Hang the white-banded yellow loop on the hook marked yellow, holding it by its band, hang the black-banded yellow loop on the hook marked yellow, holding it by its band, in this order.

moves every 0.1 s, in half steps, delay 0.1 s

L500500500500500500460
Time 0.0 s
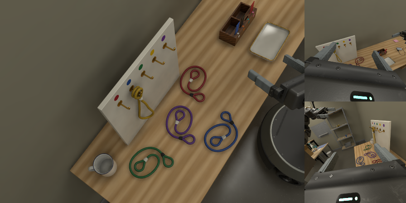C565 R587711448438507422422510562110e675737534 L550669348445529578583530548110e619679248

L490506502499498498460
L474518505500496496460
L450534507501492493460
L430550510500488491460
L416560514500486489471
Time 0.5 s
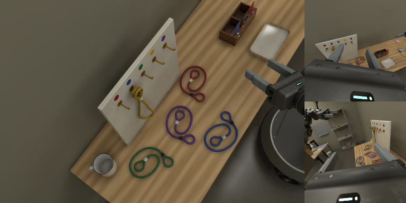C565 R587711448438507422422510562110e674737534 L544674350443531576582527551060e615679249

L410566514501486487500
L408568515501484487500
L409568512499484487500
L410566514499484487500
L410566514501484487500
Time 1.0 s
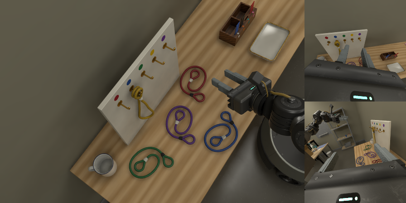C565 R587712448438507422422510562110e674737534 L520691353438538568577518561038e597680254

L409566512501482487500
L407568513501482487500
L410566514499484487500
L410568514499484487500
L409566512501484487500
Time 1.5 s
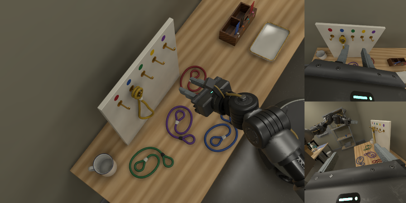C565 R587712448438507422422510562110e674737534 L497708357434546559570509571038e578686263

L409566512501484487500
L412562513501484488500
L416560514500484489500e445526558
L432550511500486491500
L449534508499490494500
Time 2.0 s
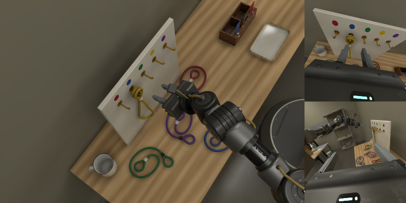C565 R587712448438507422422510562110e674737534 L474725360432553551560501580038e563695277

L471520504500494496500
L489506500
hold
hold
L498502501
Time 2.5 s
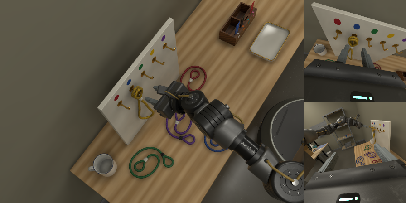C565 R587711448438507422422510562110e674737534 L469728361432555548558500582038e558697282

L493514503
L489530505
L482550508
L476566511499500498500
L471576513
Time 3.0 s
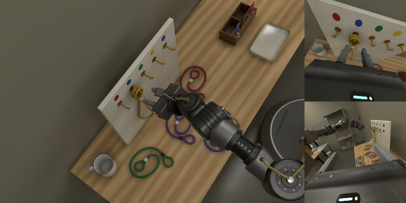C565 R587712448438507422422510562110e674737534 L466736362432555548558500582038e557700284

L469576514
L468564517500500500500
L469548518
L473530519
L481520515
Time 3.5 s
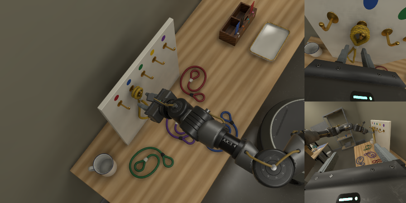C565 R587712448438507422422510562110e674737534 L458752366433556548558499582038e553708292

L489510509
hold
hold
L501498497500500500462
hold
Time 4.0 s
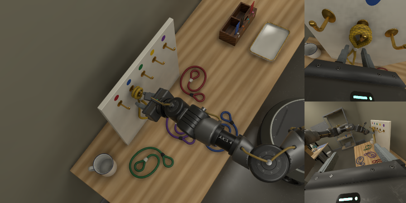C565 R587712448438507422422510562110e674737534 L456754368432556548558499582038e551710296

hold
hold
hold
hold
hold
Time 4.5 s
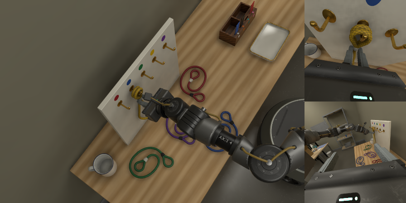C565 R587712448438507422422510562110e674737534 L456754368433556548558499582015e552710296

hold
L500488500
L500478500
L504472498
L511476495
L522480486
L532488479
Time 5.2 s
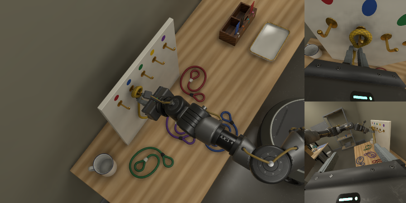C565 R587712448438507422422510562110e674737534 L456749368432556548558499582015e552707294

L543496483501500502500
L551500497
L555500530
L554500561
L552500582
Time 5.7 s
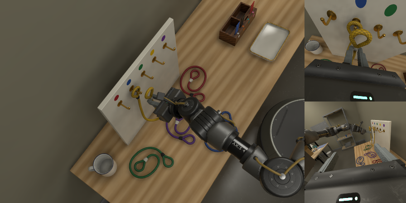C565 R587711448438507422422510562110e674737534 L468748366432555548558500582015e557706286

L552500586
L549500579e480506533
L544500568e482508532
L534498551e486508524
L524502533
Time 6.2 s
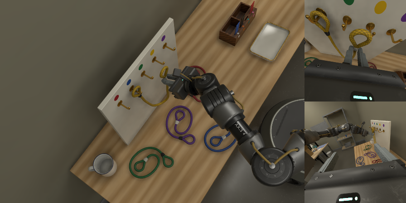C565 R587711448438507422422510562110e674737534 L480748387432555548558500582015e552709294

L510500517
L503500507
hold
hold
hold
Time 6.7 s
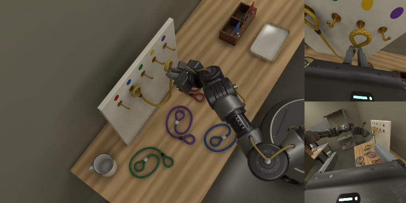C565 R587712448438507422422510562110e674737534 L483748391432555548558500582015e551710297

hold
hold
hold
hold
hold
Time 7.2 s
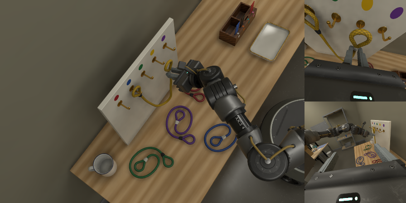C565 R587712448438507422422510562110e674737534 L483748391432555548558500582015e551710297

hold
hold
hold
hold
hold
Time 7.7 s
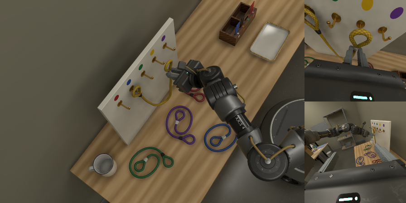C565 R587712448438507422422510562110e674737534 L483748391432555548558500582015e551710297

L494500505502500499500
L486502513
L476502520502500499500
L470502522
L468506521
L470512522
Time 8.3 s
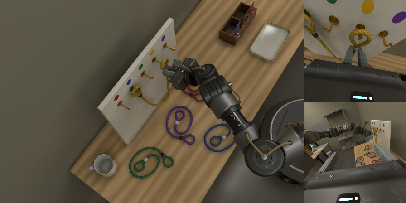C565 R587712448438507422422510562110e674737534 L479749395432555549558498582015e549711301

L475518518
L480520513
L489520509
L495516504
hold
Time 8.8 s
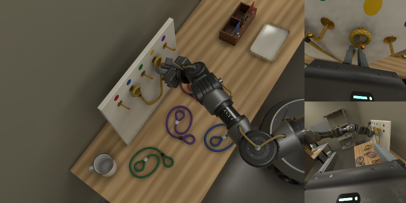C565 R587712448438507422422510562110e674737534 L473753399432555549558498582015e547714307

hold
hold
L500500500
hold
hold
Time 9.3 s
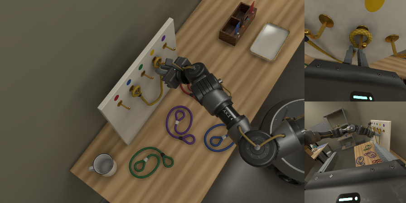C565 R587712448438507422422510562110e674737534 L473754399432555549558498582015e547714307

hold
hold
L502500499500500500523
hold
L500500500
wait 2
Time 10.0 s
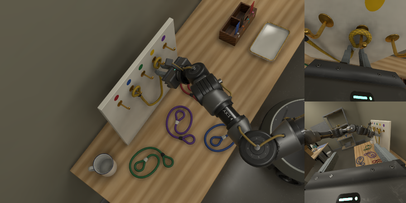C565 R587712448438507422422510562110e674737534 L473754399432555549558498582031e547715307

hold
L504498498
L515492489
L524488476
L512484453503500497500
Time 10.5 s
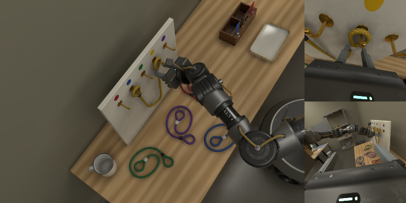C565 R587712448438507422422510562110e675737534 L474754399432555549558498582038e548714306

L491486432506500495500
L463488418508500494500
L445492413510500493500
L438490416510500493500
L446492423508500494500
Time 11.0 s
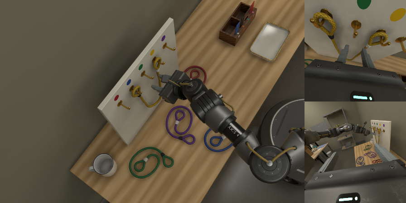C565 R587711448438507422422510562110e675737534 L469750381434555552557491581038e552710295

L459492444507500497500
L473494459
L487498480502500499500
hold
hold
